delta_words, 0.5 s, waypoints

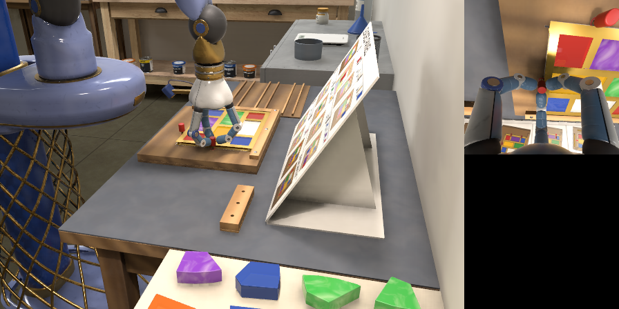R -51 404 868, 0 100 1, 64 0 77, 16, tips 0 -16 132, 14 8 132, -14 7 132. Base. Camera 435, -1 45 89, 100 2 0

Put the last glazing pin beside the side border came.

R open 7t500497501i503502501m497502500 B500500500
